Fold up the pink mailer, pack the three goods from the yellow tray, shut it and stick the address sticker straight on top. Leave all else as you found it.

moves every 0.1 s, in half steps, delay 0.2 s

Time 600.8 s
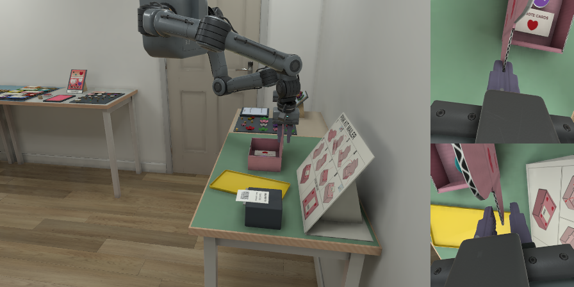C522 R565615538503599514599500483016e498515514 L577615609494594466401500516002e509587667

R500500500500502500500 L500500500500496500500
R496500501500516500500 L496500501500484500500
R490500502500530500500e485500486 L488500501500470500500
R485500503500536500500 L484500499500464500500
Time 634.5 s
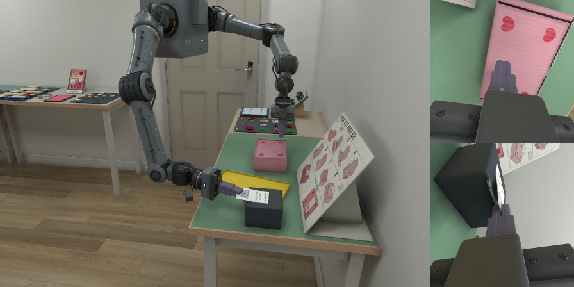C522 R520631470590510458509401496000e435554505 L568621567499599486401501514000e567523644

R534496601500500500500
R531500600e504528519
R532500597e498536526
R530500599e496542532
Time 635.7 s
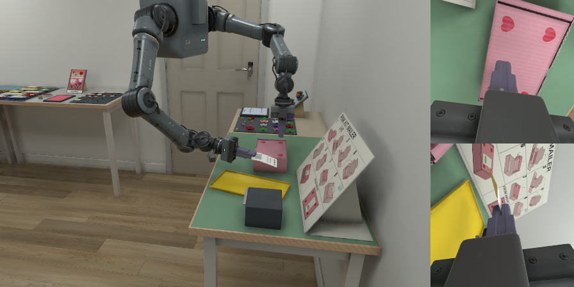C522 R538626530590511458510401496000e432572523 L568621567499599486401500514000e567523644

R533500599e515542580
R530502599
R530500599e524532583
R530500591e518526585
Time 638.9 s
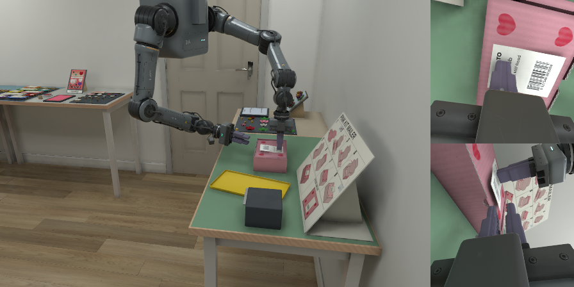C522 R536630579590514458513401494014e425588563 L568636568498599487402500518000e562531641

L452498509
L464512508
L485520503
L497514500
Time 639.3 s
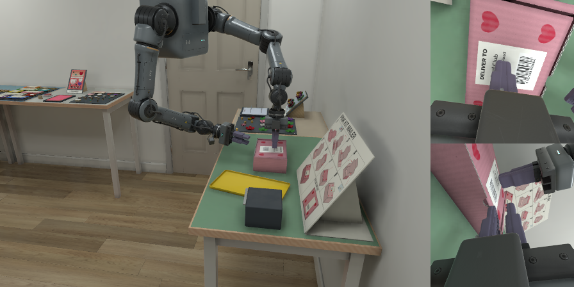C522 R536630579590514458513401494014e425588563 L561634569498599486402500518000e564531643

L499506498
L497496500
L488486501
L469488505
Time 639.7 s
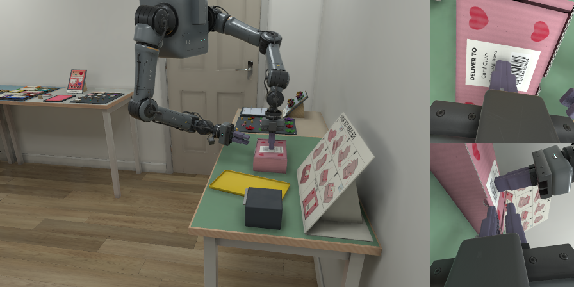C522 R536630579590514458513401494014e425588563 L559636569498599487402500518000e563532643

L454498508
L463512506
L485520503e495506496
L498516501
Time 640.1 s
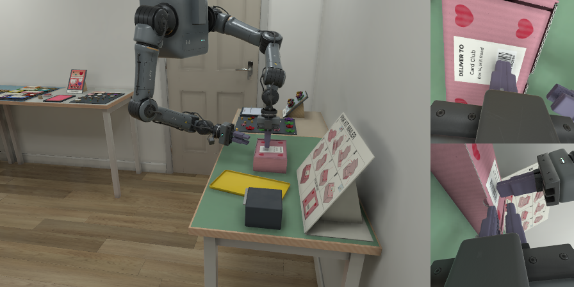C522 R536630579590514458513401494014e425588563 L553634570497599486402500518000e564532645

hold
hold
hold
R482480488500500500536 L501472502
R467462477e458488468 L501436509500500500540
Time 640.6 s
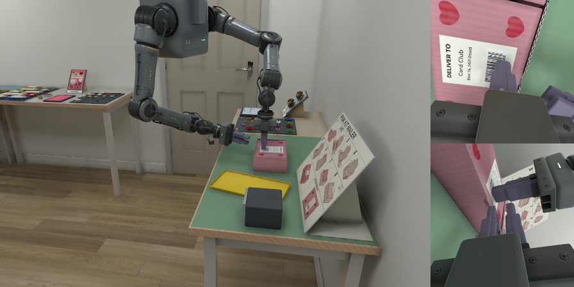C522 R536630579590514458513401494014e425588563 L551636571497599487402500518000e564533644

R461456471e452482463 L500424524500500500540
R464458474 L498432546500500500540
R478474486 L499438557500500500540
L500440559501500502540
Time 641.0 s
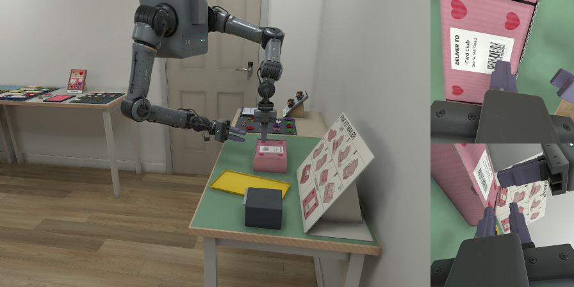C522 R530623575590514458513401494030e418586557 L551625573498599486402500518000e568527648

L500440559501500502538
L499446554e521462551
R499500498 L499466533
hold
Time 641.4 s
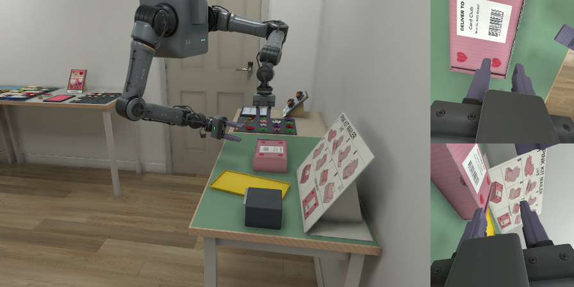C522 R527620573590514458513401494050e415584555 L551612586497599486402500517041e574520661

L497500500
hold
hold
hold
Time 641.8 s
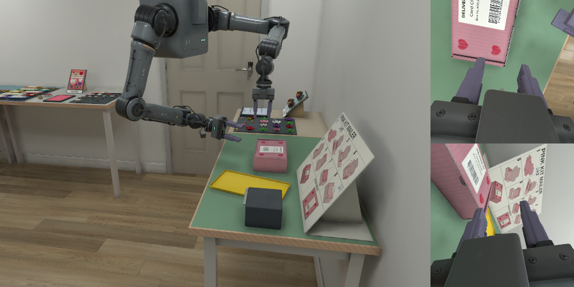C522 R527619573590514458513401494050e415584554 L550607590497599486402500517050e576516665

hold
hold
hold
hold
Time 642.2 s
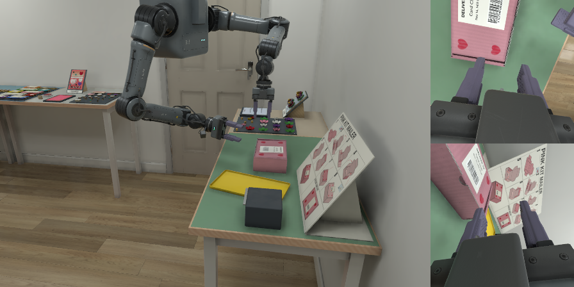C522 R527620573590514458513401494050e415584554 L550607590497599487402499518050e576516665

hold
hold
hold
hold
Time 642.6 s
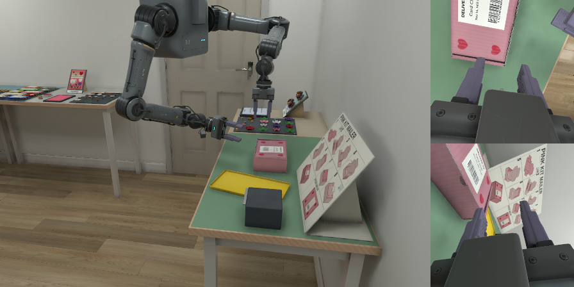C522 R527620573590514458513401494050e415584554 L550607590497599487402499518050e576516665

done
